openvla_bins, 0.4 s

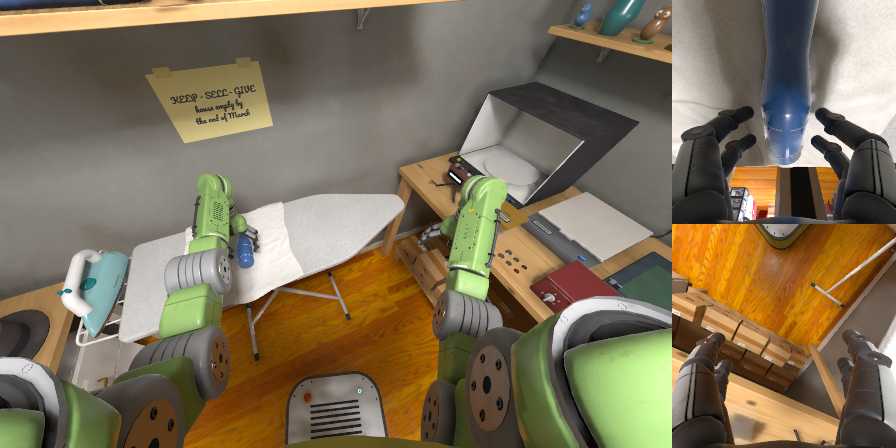R 357 82 741, 0 63 78, -82 -44 35, 126, tips 18 -74 147, 18 74 147, -18 74 147, -18 -74 147. L -339 92 816, 8 79 61, 94 -26 21, 68, tips 18 42 147, 18 -42 147, -18 -42 147, -18 42 147. Base. Camera 1618, 0 -62 -78

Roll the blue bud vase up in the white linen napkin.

128 128 128 128 128 128 255 128 128 128 128 128 128 128 128 128 128 128 128 143 105 113 136 126 130 139 128 128 128 128 128 128 128 128 128 128 128 128 128 128 128
